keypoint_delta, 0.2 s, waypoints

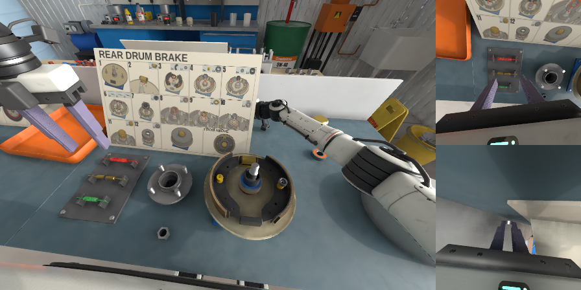R 8 379 568, -79 34 50, -53 1 -85, 17. L -308 249 235, 0 100 0, 100 0 10, 64. Base. Head 6 47. Camera 407, 0 73 68, 100 0 0

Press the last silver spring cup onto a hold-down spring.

R540492491489501485508501515 B500500500
